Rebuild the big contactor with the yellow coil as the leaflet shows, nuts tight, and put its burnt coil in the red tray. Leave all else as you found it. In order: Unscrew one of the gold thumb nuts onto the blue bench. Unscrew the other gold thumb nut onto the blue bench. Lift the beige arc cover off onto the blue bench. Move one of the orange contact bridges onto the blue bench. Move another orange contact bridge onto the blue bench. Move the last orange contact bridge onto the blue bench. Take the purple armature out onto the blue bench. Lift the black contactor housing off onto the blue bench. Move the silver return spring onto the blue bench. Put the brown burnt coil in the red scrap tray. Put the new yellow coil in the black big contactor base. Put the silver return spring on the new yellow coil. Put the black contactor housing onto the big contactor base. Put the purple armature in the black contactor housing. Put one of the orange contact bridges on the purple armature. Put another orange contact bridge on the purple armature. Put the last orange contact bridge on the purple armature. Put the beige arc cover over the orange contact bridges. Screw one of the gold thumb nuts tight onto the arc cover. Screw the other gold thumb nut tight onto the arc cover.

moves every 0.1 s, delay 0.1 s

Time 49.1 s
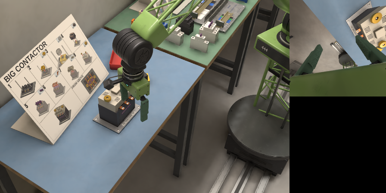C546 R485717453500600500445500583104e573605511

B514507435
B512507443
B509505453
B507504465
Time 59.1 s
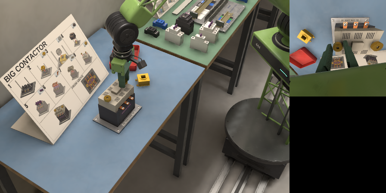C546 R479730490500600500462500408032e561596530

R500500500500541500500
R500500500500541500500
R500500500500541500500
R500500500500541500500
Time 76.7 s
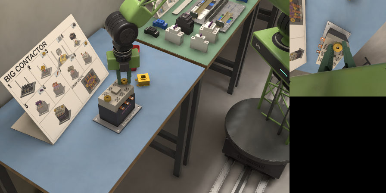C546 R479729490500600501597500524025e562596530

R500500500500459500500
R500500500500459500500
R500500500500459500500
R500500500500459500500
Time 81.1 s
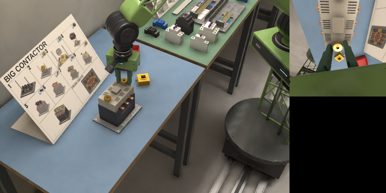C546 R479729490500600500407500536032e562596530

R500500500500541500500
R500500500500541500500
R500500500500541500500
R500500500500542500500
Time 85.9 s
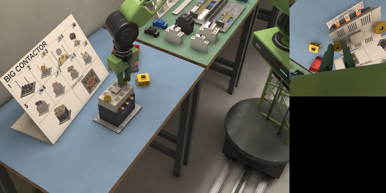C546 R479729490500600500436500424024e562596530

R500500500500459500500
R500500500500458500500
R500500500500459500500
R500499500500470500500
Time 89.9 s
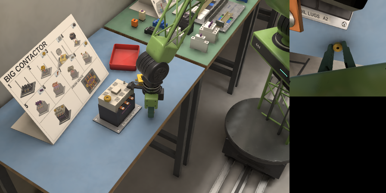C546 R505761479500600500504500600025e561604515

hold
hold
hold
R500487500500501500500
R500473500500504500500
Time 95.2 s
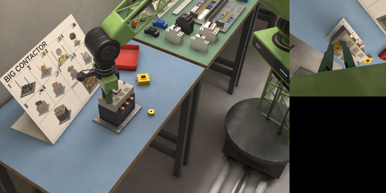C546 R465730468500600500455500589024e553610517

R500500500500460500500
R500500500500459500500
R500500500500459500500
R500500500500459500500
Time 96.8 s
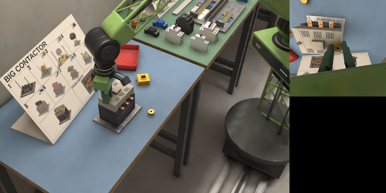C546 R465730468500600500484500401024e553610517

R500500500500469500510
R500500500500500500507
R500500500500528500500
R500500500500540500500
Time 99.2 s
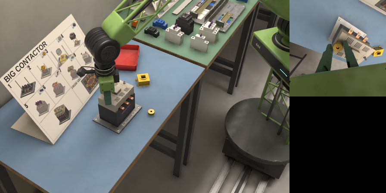C546 R465730468500600500489500599032e553610517

R500500500500542500500
R500500500500542500500
R500500500500541500500
R500500500500541500500
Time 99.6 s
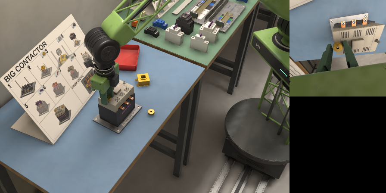C546 R465730468500600500549500587032e553611517

R500500500500541500500
R500500500500541500500
R500500500500541500500
R500500500500541500500
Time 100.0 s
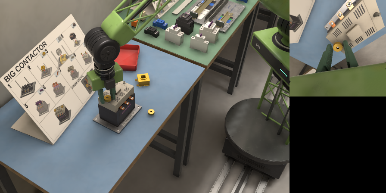C546 R465730468500600500590500543032e553611517

R500500500500541501500
R500500500500541501500
R500499500500526500484
R500500500500494500500
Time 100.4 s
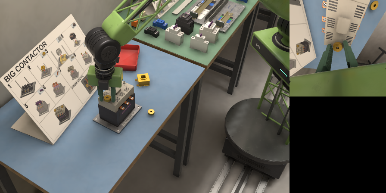C546 R465730468500600500599500485031e553610517

R500500500500469500500
R500500500500459500500
R500500500500458500500
R500500500500458500500
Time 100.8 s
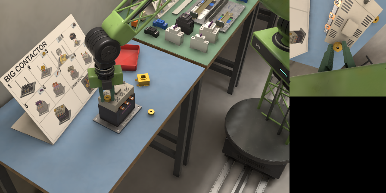C546 R465730468500600500596500528024e553610517

R500500500500458500500
R500500500500459500500
R500500500500459500500
R500500500500459500500
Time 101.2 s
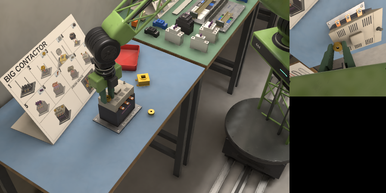C546 R465730468500600500562500579024e553610517

R500500500500459500500
R500500500500459500500
R500500500500458500500
R500500500500458500500
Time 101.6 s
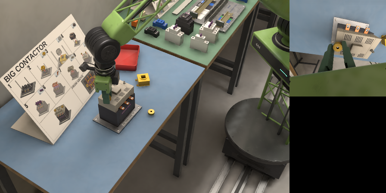C546 R465730468500600500505500600024e553610518

R500500500500459500500
R500500500500459500500
R500500500500459500500
R500500500500459500500
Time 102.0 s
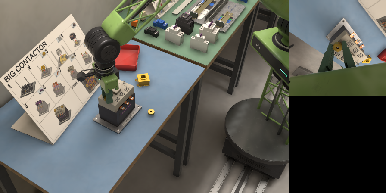C546 R465730468500600500446500584024e553610518

R500500500500459500500
R500500500500458500500
R500500500500458500500
R500500500500459500500
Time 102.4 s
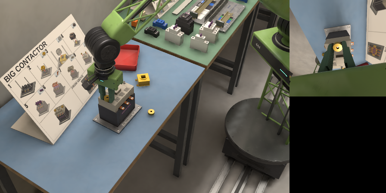C546 R465730468500600500407500537024e553610518

R500500500500459500500
R500500500500459500500
R500500500500459500500
R500500500500459500500
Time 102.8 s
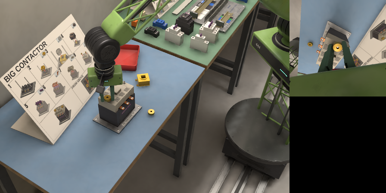C546 R465730468500600500401500484024e553610518

R500500500500459500500
R500500500500458500500
R500500500500458500500
R500500500500459500500
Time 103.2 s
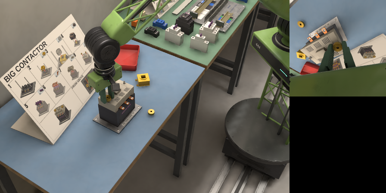C546 R465730468500600500434500425024e553610517

R500500500500459500500
R500500500500459500500
R500500500500459500500
R500500500500459500500
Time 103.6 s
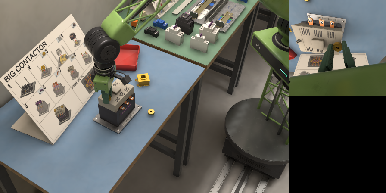C546 R465730468500600500482500402024e553610517

R500500500500469500500
R500500500500486500500
hold
hold
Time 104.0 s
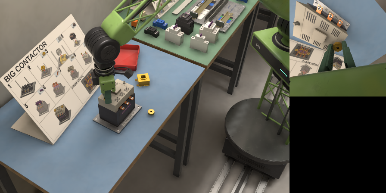C546 R465730468500600500525500403024e553610517

R500500500500517500510
R500500500500534500508
R500500500500541500500
R500500500500542500500
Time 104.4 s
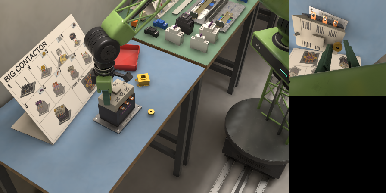C546 R465730468500600500493500400035e553610517

R500500500500541500500
R500500500500541500500
R500500500500541500500
R500500500500541500500
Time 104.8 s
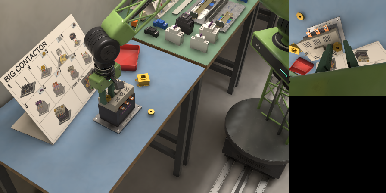C546 R465730468500600500443500418033e553610517

R500500500500541500500
R500500500500541500500
R500500500500541500500
R500500500500542500500
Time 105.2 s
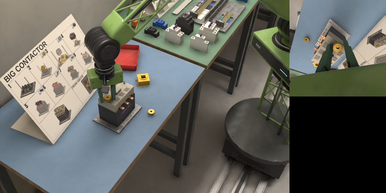C546 R465730468500600500404500474033e553610518

R500500500500542500500
R500500500500541500500
R500500500500541500500
R500500500500541500500
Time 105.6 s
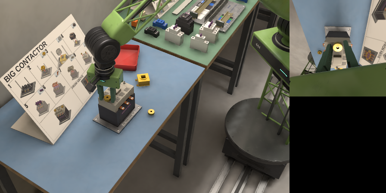C546 R465730468500600500406500535033e553610518

R500500500500541500500
R500500500500541500500
R500500500500541500500
R500500500500541500500
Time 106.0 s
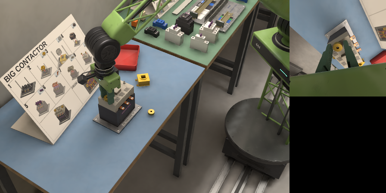C546 R465730468500600500443500582033e553610517

R500500500500541500500
R500500500500541500500
R500500500500541500500
R500500500500542500500
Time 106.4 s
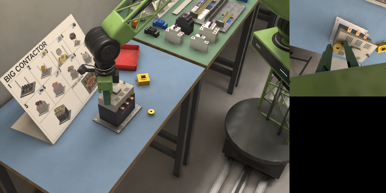C546 R465730468500600500501500600033e553610517

R500500500500542500500
R500500500500541500500
R500500500500541500500
R500500500500541500500
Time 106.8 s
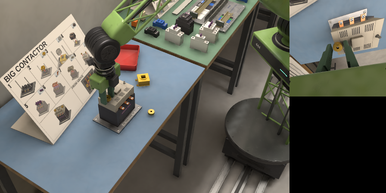C546 R465730468500600500559500580033e553610517

R500500500500541500500
R500500500500541500500
R500500500500541500500
R500500500500541500500
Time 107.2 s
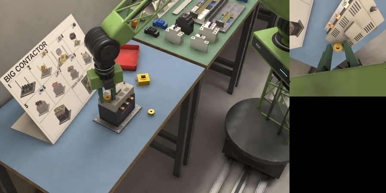C546 R465730468500600500595500531033e553610517

R500500500500541500500
R500500500500531500484
R500500500500501500500
R500500500500472500500
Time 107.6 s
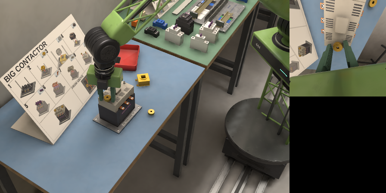C546 R465730468500600500599500484029e553610517

R500500500500460500500
R500500500500458500500
R500500500500459500500
R500500500500459500500
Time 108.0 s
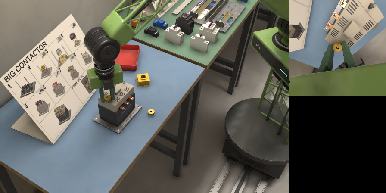C546 R465730468500600500592500540025e553610517

R500500500500459500500
R500500500500458500500
R500500500500458500500
R500500500500459500500
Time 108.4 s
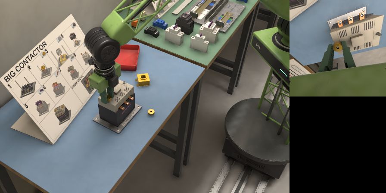C546 R465730468500600500558500582025e553610517

R500500500500459500500
R500500500500459500500
R500500500500459500500
R500500500500459500500
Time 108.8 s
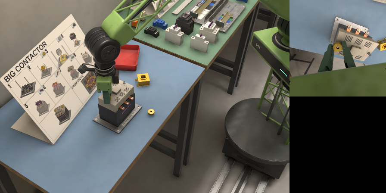C546 R465730468500600500493500600025e553610517

R500500500500459500500
R500500500500458500500
R500500500500458500500
R500500500500459500500
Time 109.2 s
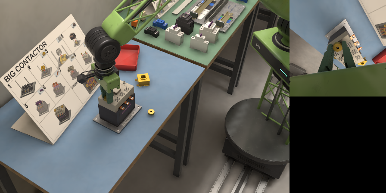C546 R465730468500600500436500577025e553610517

R500500500500459500500
R500500500500459500500
R500500500500459500500
R500500500500459500500
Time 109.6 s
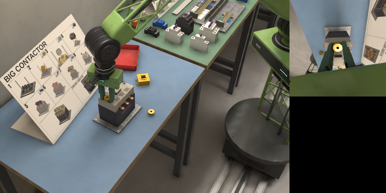C546 R465730468500600500403500526025e553610518

R500500500500459500500
R500500500500458500500
R500500500500458500500
R500500500500459500500
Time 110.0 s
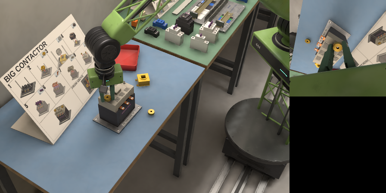C546 R465730468500600500406500465025e553610518

R500500500500459500500
R500500500500459500500
R500500500500459500500
R500500500500459500500
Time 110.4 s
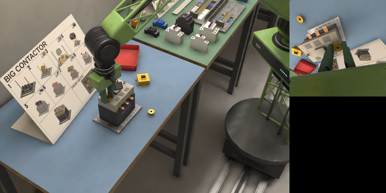C546 R465729468500600500444500417025e553610518

R500500500500459500500
R500500500500458500500
R500500500500458500500
R500500500500474500510
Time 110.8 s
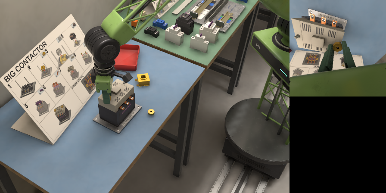C546 R465729468500600500503500400025e553610518

R500500500500507500507
R500500500500532500500
R500500500500541500500
R500500500500541500500
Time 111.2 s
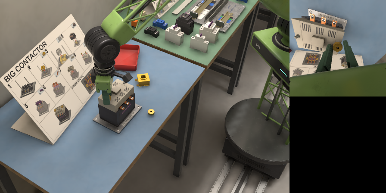C546 R465729468500600500495500400032e553610518

R500500500500541500500
R500500500500541500500
R500500500500541500500
R500500500500541500500
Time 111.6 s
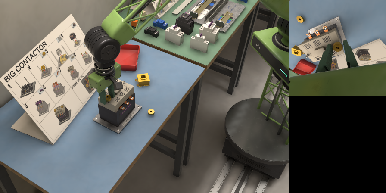C546 R465729468500600500438500422032e553610518

R500500500500542500500
R500500500500542500500
R500500500500541500500
R500500500500541500500
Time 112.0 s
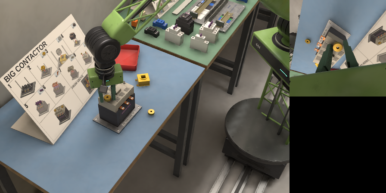C546 R465729468500600500402500480032e553610518

R500500500500541500500
R500500500500541499500
R500500500500541499500
R500500500500541500500
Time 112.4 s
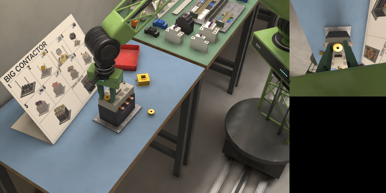C546 R465729468500600500408500540032e553610518

R500500500500541500500
R500500500500541500500
R500500500500541500500
R501500500500541500500
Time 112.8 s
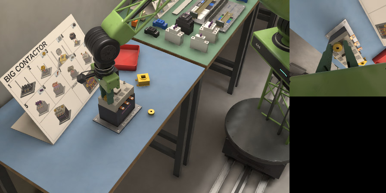C546 R465730468500600500449500586032e553610518

R500500500500542500500
R499500500500542500500
R500500500500541500500
R500500500500541500500
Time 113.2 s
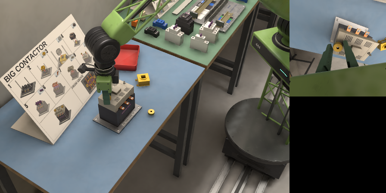C546 R465729468500600500508500600032e553610518

R500500500500541500500
R500500500500541500500
R500500500500541500500
R500500500500541500500
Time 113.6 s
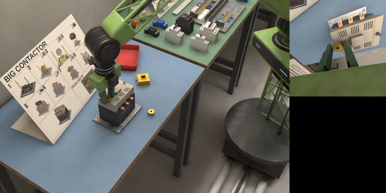C546 R465729468500600500564500577032e553610518

R500500500500541500500
R500500500500541500500
R500500500500541500500
R500500500500541500500
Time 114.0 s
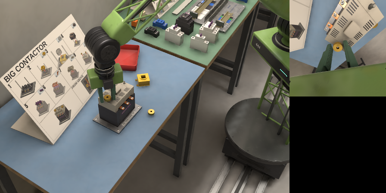C546 R465730468500600500597500526032e553610517

R500500500500541500500
R500500500500531500500
R500500500500514500500
R500500500500503500500
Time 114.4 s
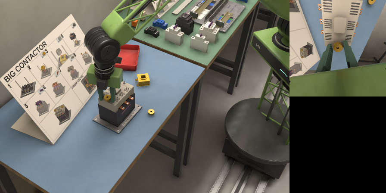C546 R465729468500600500597500476032e553610517

R500500500
R500500500500500500484
R500500500500489500500
R500500500500472500500
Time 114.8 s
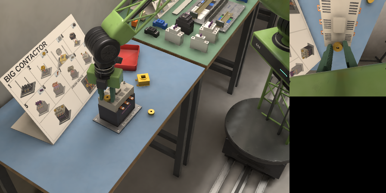C546 R465729468500600500597500477026e553610518

R500500500500462500500
R500500500500459500500
R500500500500459500500
R500500500500459500500
